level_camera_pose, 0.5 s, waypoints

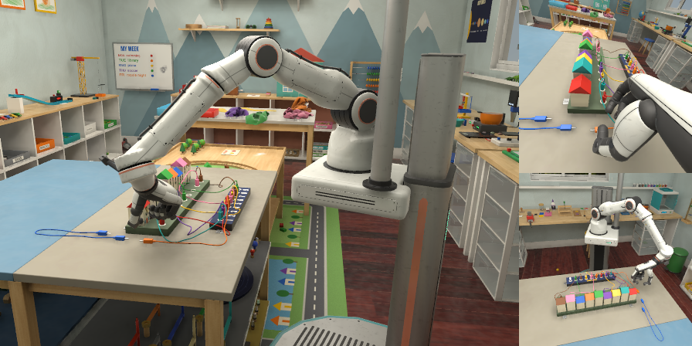R -327 505 1206, -32 92 23, 50 -4 87, 17, tips 25 39 155, 24 94 157, 9 62 106, -14 57 94, -31 55 84. Base. Camera 1338, 0 28 96, 100 -2 0
R418626551468592523550496587017t500500500i500500500m500500500r500500500l500500500 B500500500

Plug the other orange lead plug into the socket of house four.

R417636550471589535577500564018t500499500i500501500m500500501
